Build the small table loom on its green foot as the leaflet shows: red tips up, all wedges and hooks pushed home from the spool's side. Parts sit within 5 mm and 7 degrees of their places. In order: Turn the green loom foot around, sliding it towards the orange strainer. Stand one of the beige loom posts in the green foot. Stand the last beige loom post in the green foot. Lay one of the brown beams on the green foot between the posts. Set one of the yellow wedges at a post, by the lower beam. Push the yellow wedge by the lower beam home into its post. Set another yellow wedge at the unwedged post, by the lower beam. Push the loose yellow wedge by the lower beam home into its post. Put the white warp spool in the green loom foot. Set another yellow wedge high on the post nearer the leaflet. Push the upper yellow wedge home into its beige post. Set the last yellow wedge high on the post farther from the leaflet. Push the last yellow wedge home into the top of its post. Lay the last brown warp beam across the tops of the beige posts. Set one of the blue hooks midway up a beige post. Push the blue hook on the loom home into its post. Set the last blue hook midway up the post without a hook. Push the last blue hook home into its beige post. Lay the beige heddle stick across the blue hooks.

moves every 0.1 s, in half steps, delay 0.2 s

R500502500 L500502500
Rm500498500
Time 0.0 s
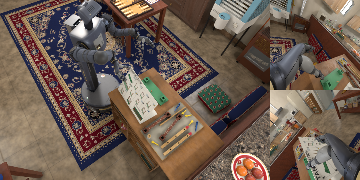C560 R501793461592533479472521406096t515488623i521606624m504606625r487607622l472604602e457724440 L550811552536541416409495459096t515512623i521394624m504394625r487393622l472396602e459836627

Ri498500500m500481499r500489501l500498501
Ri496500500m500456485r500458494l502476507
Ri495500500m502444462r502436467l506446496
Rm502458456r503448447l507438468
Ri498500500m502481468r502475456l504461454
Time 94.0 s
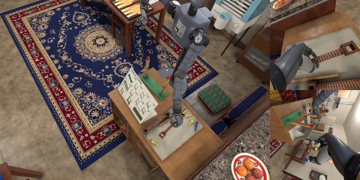C560 R523766574436557448563500422031t515516624i515578625m506543574r490540566l479539560e564748690 L600851370468594494427479565009t517471624i515438625m506455563r490457556l478458551e616809469

L487430442479498503500t498475491
L486422439473496503500t496476491i501525489
L485418441471496504500
L484416446469498505500
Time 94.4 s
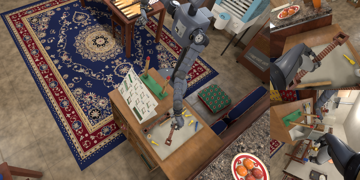C560 R523766574436557448563500422031t515516624i515578625m506543574r490540566l479539560e564748690 L597836359467593482426487566008t522470624i515438625m506455563r490457556l478458551e614803463

L484416450468498506500t503475491i493526488
L485412452466498507500t513477491i490525487
L485412456466500507500t517478492
L484410459468500506500t516475490i502523490e502480484
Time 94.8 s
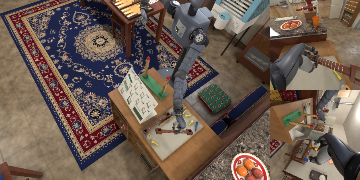C560 R522766574436557448563500422031t515516624i515578625m506543574r490540566l479539560e564748690 L594817346464584460425499566006t508468623i523439625m506455563r490457556l478458551e612797459

L484408464468500508500t504473490i503521492
L485408467467502510500t496474490i503521491
L485406472467502510500
L484404474467502508500t494477491
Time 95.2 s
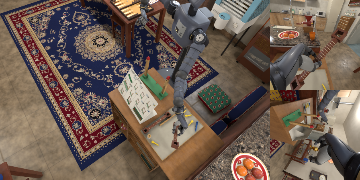C560 R523766574436557448563500422031t515516624i515578625m506543574r490540566l479539560e564748690 L590796336460570441425512565008t526470624i515439625m506455563r490457556l478458551e612792455

L482404480467504508500
L482406484467506510500t496477492i504524490
L483402488468506512500
L483402492468506512500
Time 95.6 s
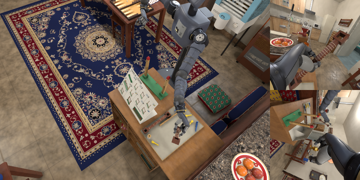C560 R522766574436557448563500422031t515516624i515578625m506543574r490540566l479539560e564748690 L586773330454550427425522563008t521470624i515437625m506455563r490457556l478458551e611788453

L483402497467508510500
L483404501467508510500
L483402506468510512500
L482404508468510512500
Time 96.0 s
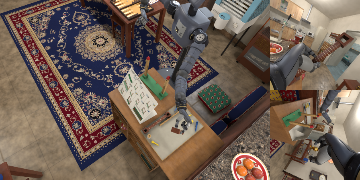C560 R522766574436557448563500422031t515516624i515578625m506543574r490540566l479539560e564748690 L582750329446527420426531560009t519471624i515438625m506455563r490457556l478458551e611784451

L482404513468510512500
L481404517470512511500t500475491i505524490
L481404522470514511500
L480406524470514511500
